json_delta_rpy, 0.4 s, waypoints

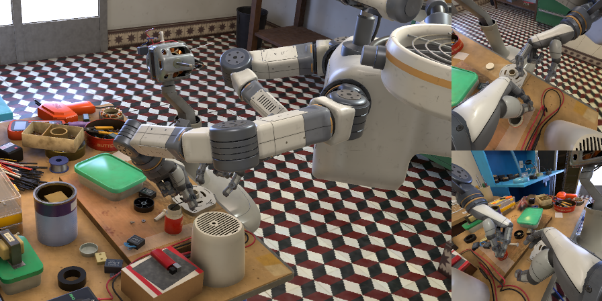R 317 119 104, 34 62 -71, 90 -44 4, 59, tips 15 10 124, 24 83 125, 6 83 125, -10 40 66, -21 40 59. L 354 191 90, -57 18 -80, -6 96 26, 0, tips 15 -44 125, 20 -52 126, 6 -45 62, -10 -42 56, -22 -41 51. Camera 151 1304 826, 11 -88 -47, -98 -17 9

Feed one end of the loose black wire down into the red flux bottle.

{"right": {"position": {"x": 0.0, "y": -0.1, "z": -0.1}, "thumb": {"thumb_x": 0.1, "thumb_y": 0.1, "thumb_z": 0.0}, "index": {"index_x": 0.0, "index_y": -0.2, "index_z": 0.0}, "middle": {"middle_x": 0.0, "middle_y": -0.2, "middle_z": 0.0}, "ring": {"ring_x": -0.1, "ring_y": -0.1, "ring_z": 0.0}, "little": {"little_x": 0.3, "little_y": 0.3, "little_z": -0.5}}, "left": {"position": {"x": 2.2, "y": 2.3, "z": -0.1}, "rotation": {"roll": 0.0, "pitch": 2.3, "yaw": 1.6}, "thumb": {"thumb_x": 0.9, "thumb_y": -14.8, "thumb_z": -5.5}, "index": {"index_x": -0.6, "index_y": 14.4, "index_z": -6.2}, "middle": {"middle_x": 0.0, "middle_y": 0.0, "middle_z": -0.1}, "ring": {"ring_x": -0.2, "ring_y": -1.2, "ring_z": -0.7}, "little": {"little_x": 0.7, "little_y": 0.8, "little_z": 0.6}}}
